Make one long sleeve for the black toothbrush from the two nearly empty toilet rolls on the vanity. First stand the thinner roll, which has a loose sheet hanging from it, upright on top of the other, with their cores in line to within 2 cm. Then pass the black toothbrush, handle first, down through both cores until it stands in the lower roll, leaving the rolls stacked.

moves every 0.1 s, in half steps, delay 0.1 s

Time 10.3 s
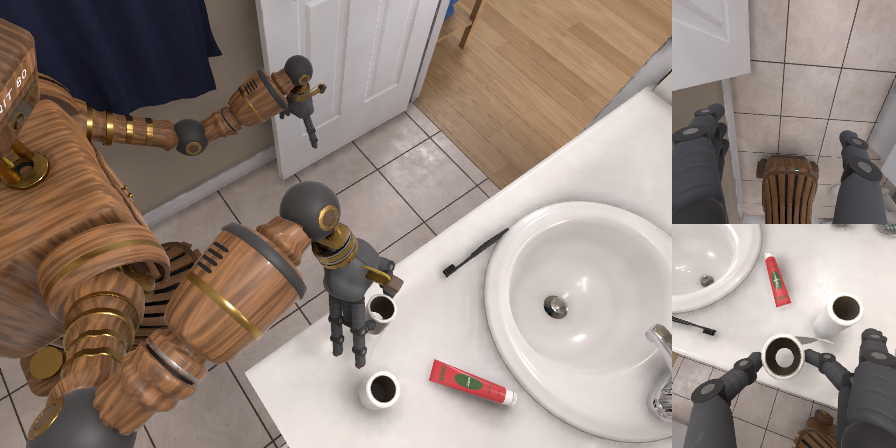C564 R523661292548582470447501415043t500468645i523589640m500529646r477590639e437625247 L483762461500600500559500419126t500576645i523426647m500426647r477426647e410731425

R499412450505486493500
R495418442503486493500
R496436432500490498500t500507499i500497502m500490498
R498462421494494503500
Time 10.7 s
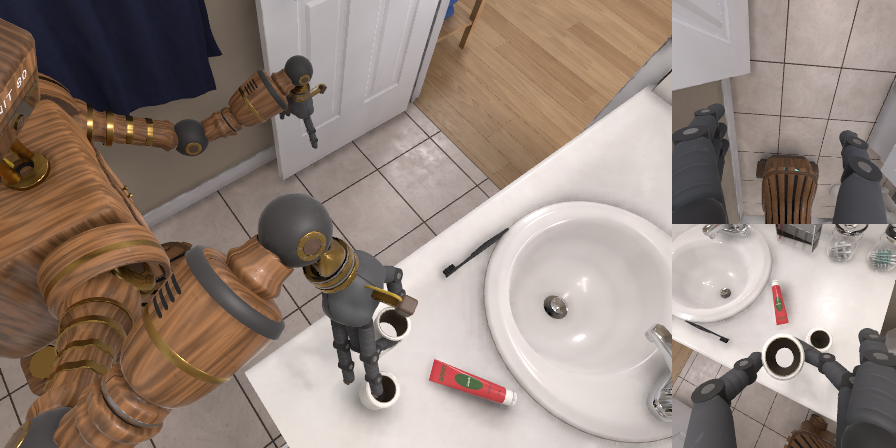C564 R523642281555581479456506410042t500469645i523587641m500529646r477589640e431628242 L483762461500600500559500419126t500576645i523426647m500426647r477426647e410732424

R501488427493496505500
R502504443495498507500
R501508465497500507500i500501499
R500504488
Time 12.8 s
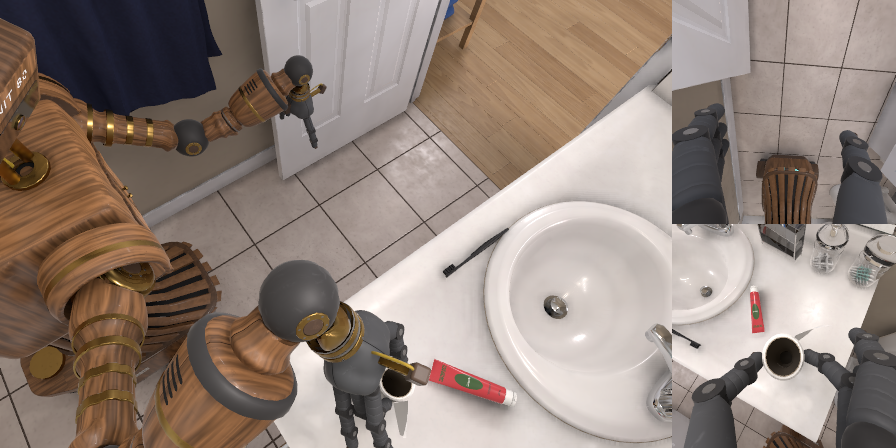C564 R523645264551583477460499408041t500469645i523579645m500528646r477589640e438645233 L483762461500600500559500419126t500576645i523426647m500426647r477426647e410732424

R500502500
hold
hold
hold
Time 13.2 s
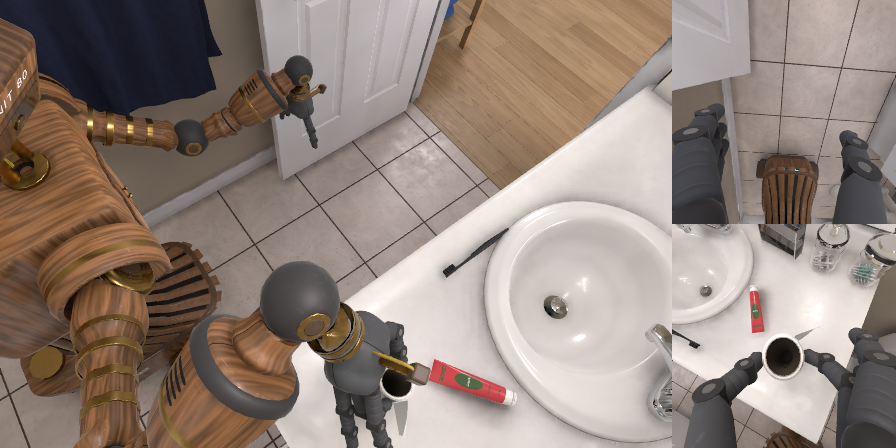C564 R523646264551583477460499408041t500469645i523579645m500528646r477589640e439646232 L483762461500600500559500419126t500576645i523426647m500426647r477426647e410732424

hold
hold
R498498500
hold
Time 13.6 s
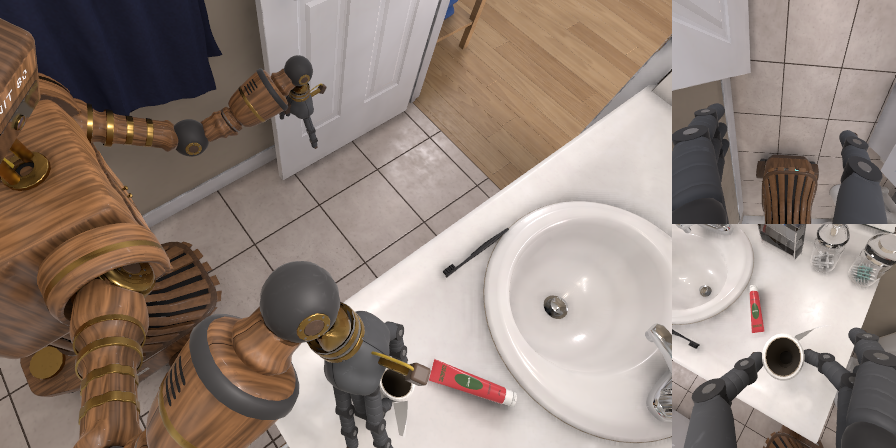C564 R523646264551583477460499408041t500469645i523579645m500528646r477589640e439646232 L483762461500600500559500419126t500576645i523426647m500426647r477426647e410732424

hold
Rt500505499m500492499
Rt500502500m500497500
Rt500499500m500501500
Rt500498500m500502500
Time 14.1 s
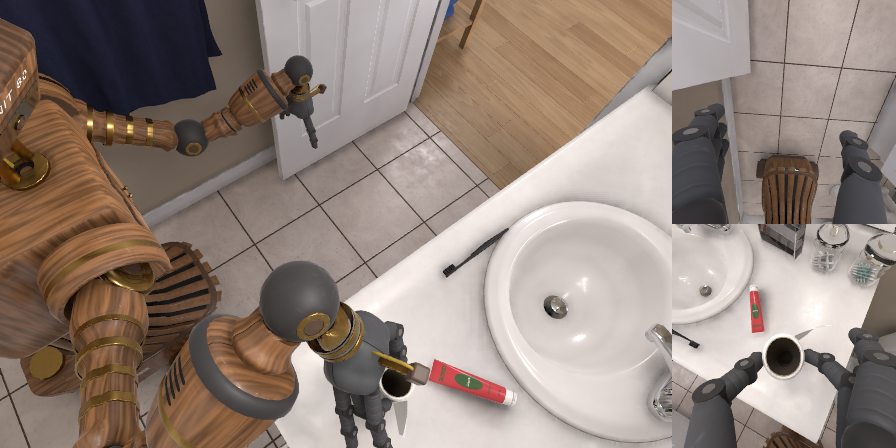C564 R523646264551583477460499408042t500469645i523579645m500529647r477589640e439646232 L483762461500600500559500419126t500576645i523426647m500426647r477426647e410732424

Rt500497500m500503500
Rt500496500m500504500
Rt500492500i500511494m500508500r500507495
Rt500494500i500517490m500506500r500510492
Ri500516490r500510493
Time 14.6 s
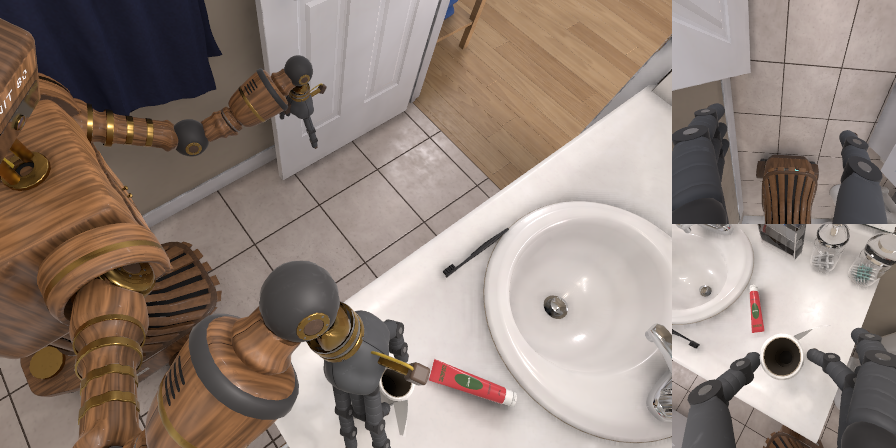C564 R523646264551583477460499408056t500463645i523584642m500536647r477592638e439646232 L483762461500600500559500419126t500576645i523426647m500426647r477426647e410732424

Ri500513491r500507494
R500496500i500508494r500506494
R500476500i500506496r500504496
R502454502498498500500
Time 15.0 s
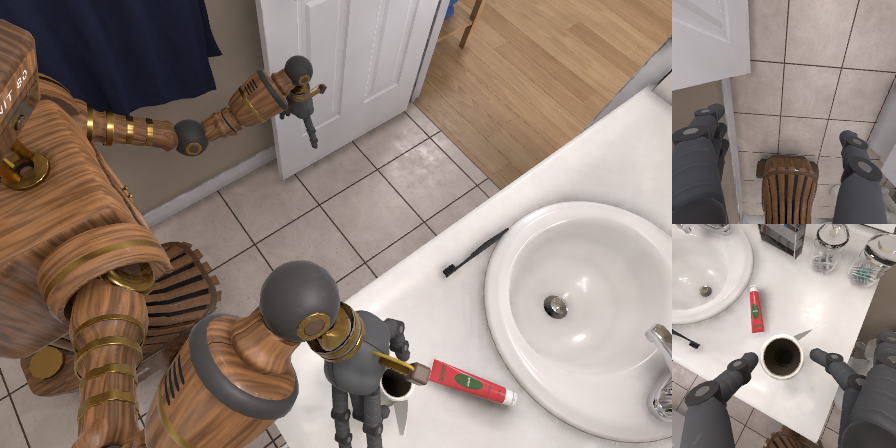C564 R524645264551583477460499408060t500460645i523600631m500538647r477600631e439646232 L483762461500600500559500419126t500576645i523426647m500426647r477426647e410732424

R515446508496490503500r500502499
R533450515497480505500
R551468527495472505500i500502498
R560486537492468503500i500502498
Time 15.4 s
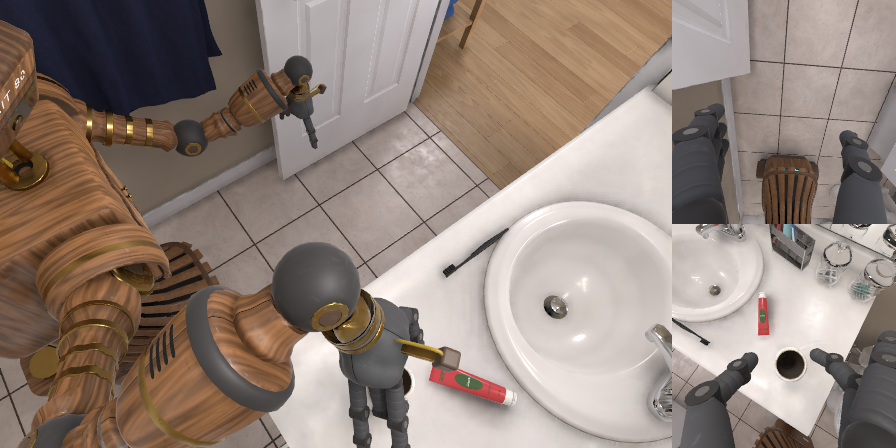C564 R528634266551584479470495405060t500460645i523601631m500538647r477603629e433629241 L483762460500600500559500419126t500576645i523426647m500426647r477426647e410732424

R562498547492466503500
R561508554495466505500
R560524560497466505500
R554538565499468506500
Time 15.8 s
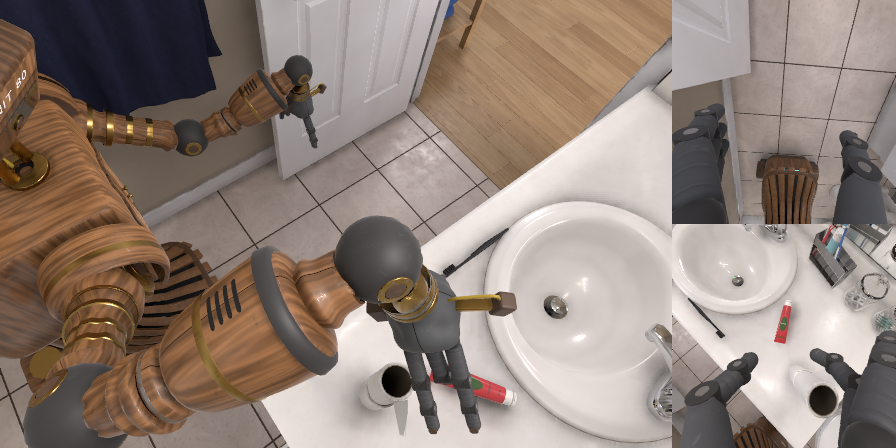C564 R542635277551585488495489401060t500460645i523601631m500538647r477603629e439620253 L482762461500600500559500419126t500576645i523426647m500426647r477426647e410732425

R546550566501470508500
R540560563503474508500
R532568562505476507500
R527572561505474507500
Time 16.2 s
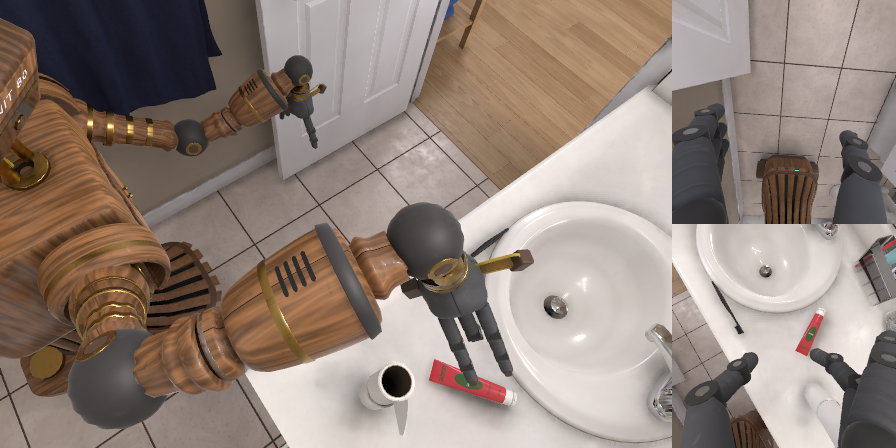C564 R553647293547588499517490402060t500460645i523601631m500538647r477603629e448618262 L483762461500600500559500419126t500576645i523426647m500426647r477426647e410732424

R525574559507474505500
R525574559507472505500
R525576557507470503500
R526576555506470501500
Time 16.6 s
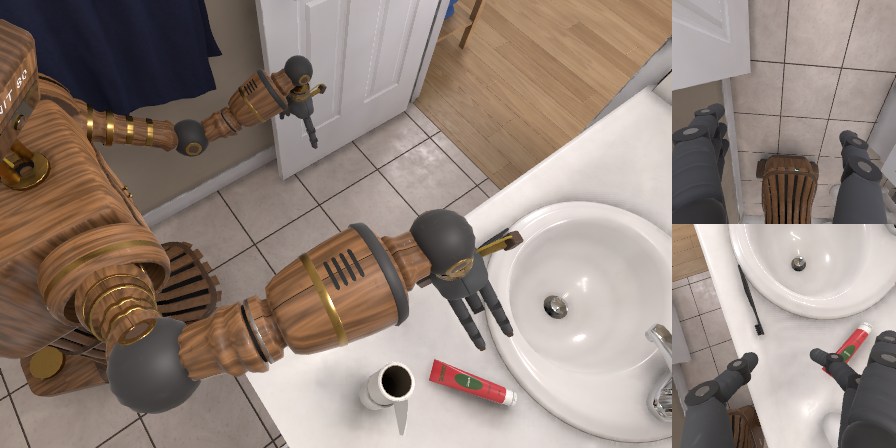C564 R559663306541590512538495408060t500460645i523601631m500538647r477603629e455621265 L483762461500600500559500419126t500576645i523426647m500426647r477426647e410732424

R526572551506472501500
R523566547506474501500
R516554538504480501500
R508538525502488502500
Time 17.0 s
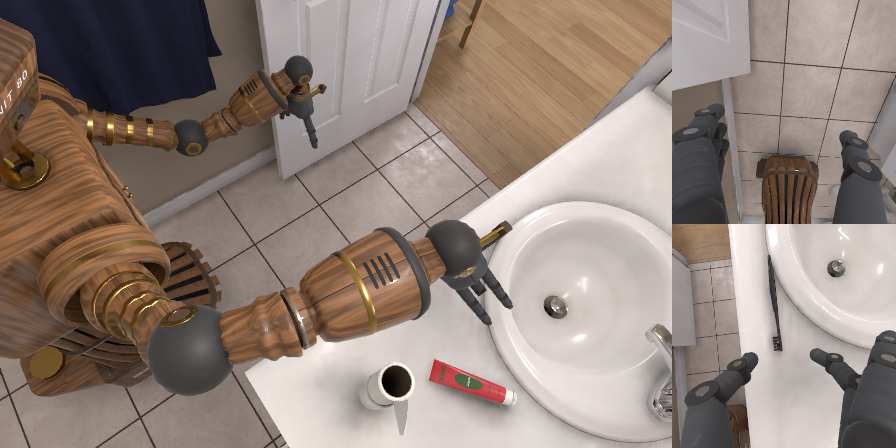C564 R564679318536590524556499417060t500460645i523601631m500538647r477603629e463625270 L483762461500600500559500419126t500576645i523426647m500426647r477426647e410732424

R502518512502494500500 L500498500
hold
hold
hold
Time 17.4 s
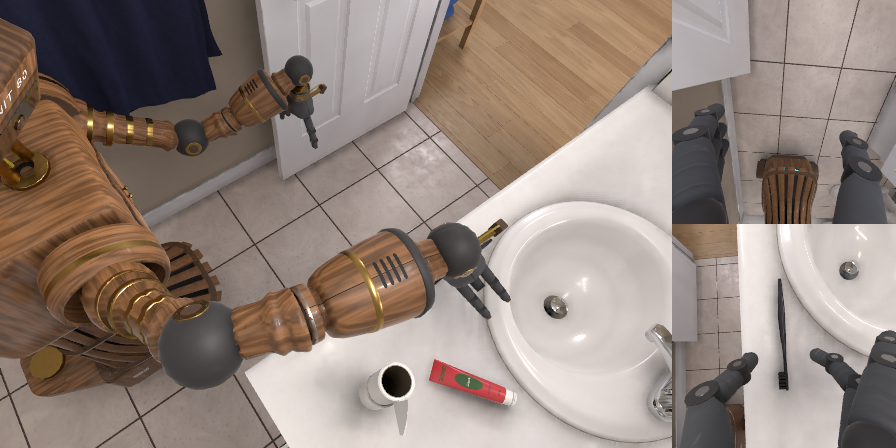C564 R565683320535590526560500420060t500460645i523601631m500538647r477603629e465626272 L483762461500600500559500419126t500576645i523426647m500426647r477426647e410731424

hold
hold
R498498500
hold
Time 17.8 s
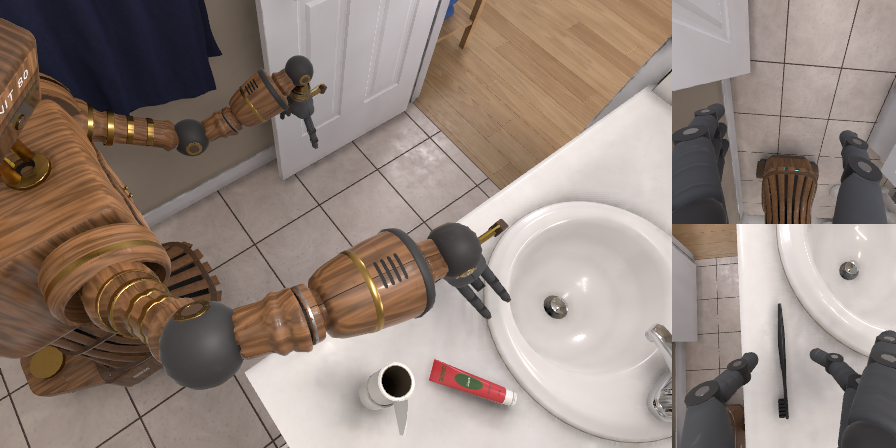C564 R565683320535590526560500420060t500460645i523601631m500538647r477603629e465626272 L483762461500600500559500419126t500576645i523426647m500426647r477426647e410731425

R498498502
R500500502 L502500500
R502500498 L502500500
hold
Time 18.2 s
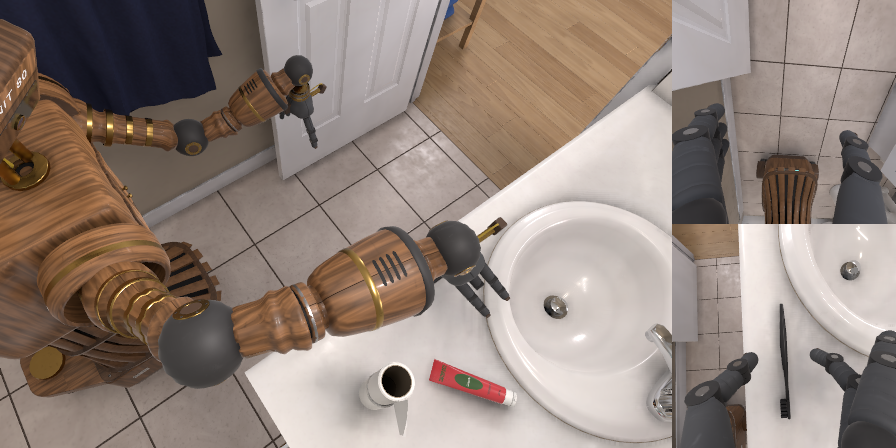C564 R565683321535590526560500420060t500460645i523601631m500538647r477603629e465626272 L483762461500600500559500419126t500576645i523426647m500426647r477426647e410731425

R487498492497500505500
R467498483492500511500
R447498472487500518500
R432498462483500523500
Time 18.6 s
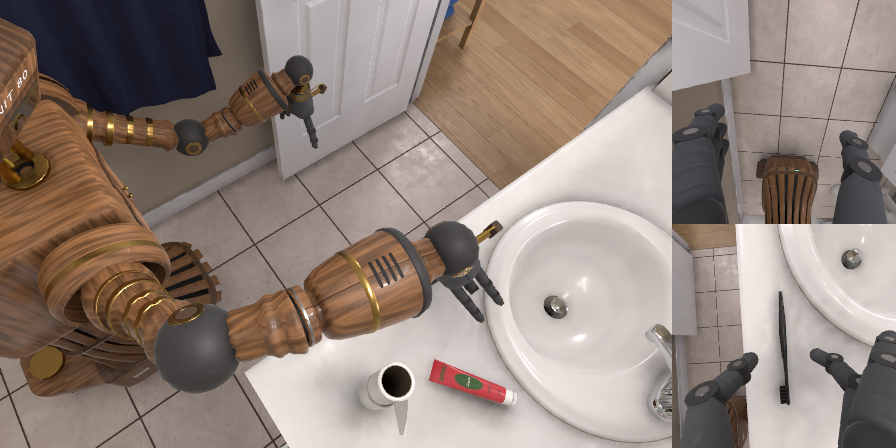C564 R560683318530593522559500420060t500460645i523601631m500538647r477603629e464626271 L483762461500600500559500419126t500576645i523426647m500426647r477426647e410731425

R434496461483500523500
R447496470487500520500
R467500481490500514500
R487500492
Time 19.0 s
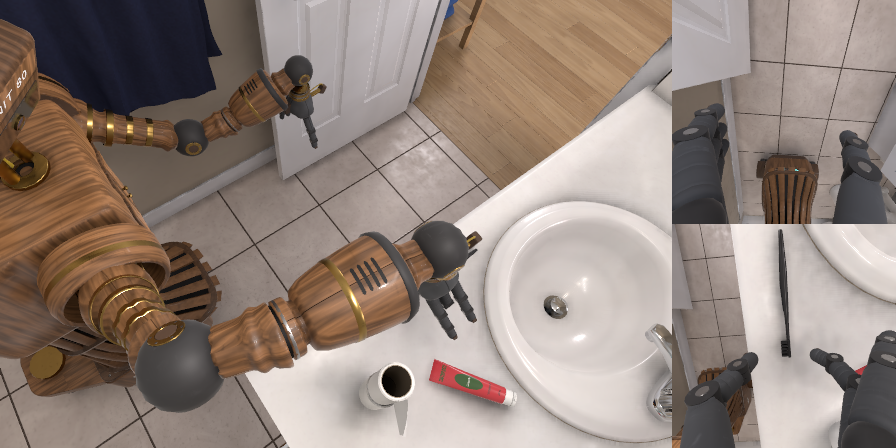C564 R547683310516598512559500419060t500460645i523601631m500538647r477603629e461625266 L483762461500600500559500419126t500576645i523426647m500426647r477426647e410732425

R496500499
hold
hold
R500516500t500508500i500502498m500491500
R500532498t500512500m500488500
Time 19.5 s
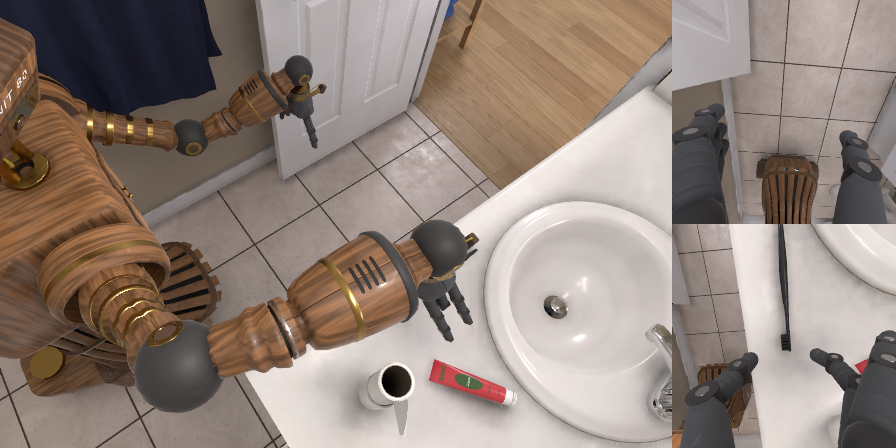C564 R546683309514598510559500419060t500460645i523601631m500538647r477603629e460625266 L483762461500600500559500419126t500576645i523426647m500426647r477426647e410732425

R500536498t500512500m500489500
R500528500t500504499i500502498m500494499r500499501
R498520500t500503500m500497500r500500499
R498516500t500503499m500496499r500499500
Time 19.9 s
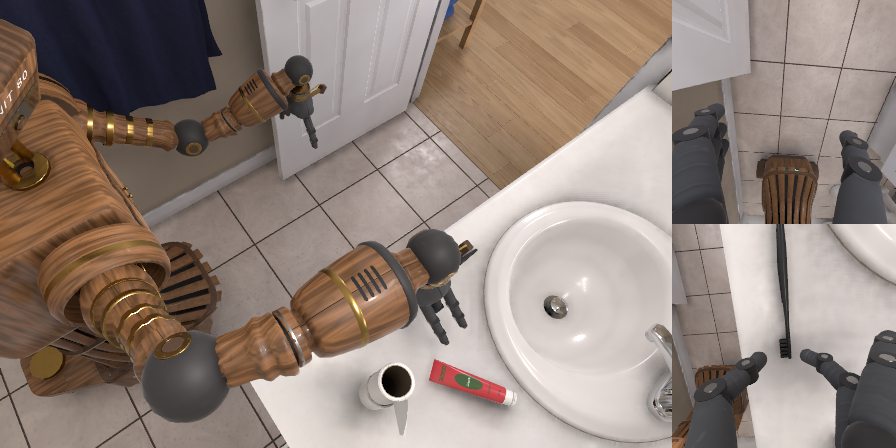C564 R546691309514598510559500420038t500471645i523600632m500526647r477602630e462628263 L483762461500600500559500419126t500576645i523426647m500426647r477426647e410732425

R500512500t500507499i500500499m500491498r500498502
R500508500t500502500i500503497m500498500r500503498
R498508500m500503501
R498508500i500504496
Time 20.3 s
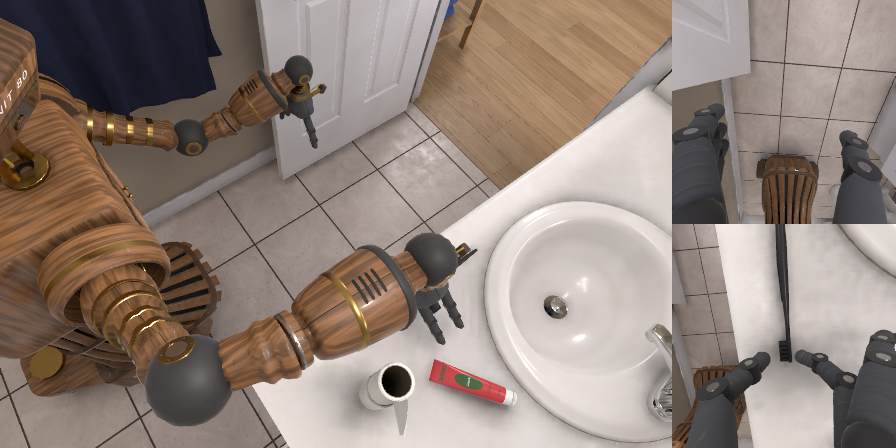C564 R546693309514598510559500420029t500475644i523598633m500521646r477600632e462630262 L483762461500600500559500419126t500576645i523426647m500426647r477426647e410732425

Rr500503497
Ri500504496
Ri500504496
Rt500499500r500503497
hold
